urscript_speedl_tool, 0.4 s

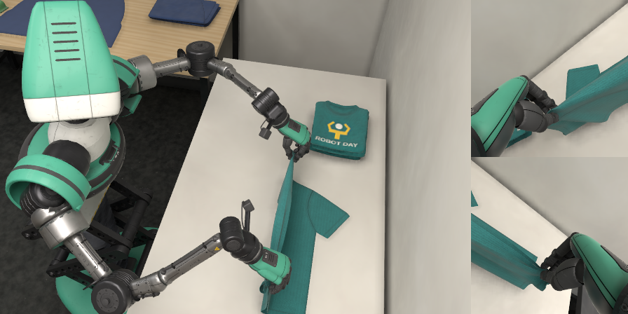R 96 1096 550, 0 100 0, 98 0 -21, 0, tips 15 35 125, 22 50 125, 2 49 125, -12 47 122, -28 49 109. L 183 1095 954, 0 100 0, -98 0 22, 0, tips 16 -36 125, 22 -51 126, 4 -51 126, -12 -47 122, -27 -49 109. Base. Camera 1268, 0 75 66, 100 0 0

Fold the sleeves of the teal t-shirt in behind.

speedl(in_tool([-0.001, -0.022, 0.017, 0.00, 0.00, 0.00]), a=5) # right
rq_move(255) # right
set_thumb([0.000, 0.000, 0.000]) # right
set_index([0.000, 0.000, 0.000]) # right
set_middle([0.000, 0.000, 0.000]) # right
set_ring([0.000, 0.000, 0.000]) # right
set_little([0.000, 0.000, 0.000]) # right
speedl(in_tool([-0.001, 0.019, 0.018, 0.00, 0.00, 0.00]), a=5) # left
rq_move(255) # left
set_thumb([0.000, 0.000, 0.000]) # left
set_index([0.000, 0.000, 0.000]) # left
set_middle([0.000, 0.000, 0.000]) # left
set_ring([0.000, 0.000, 0.000]) # left
set_little([0.000, 0.000, 0.000]) # left
set_base([0.000, 0.000, 0.000])
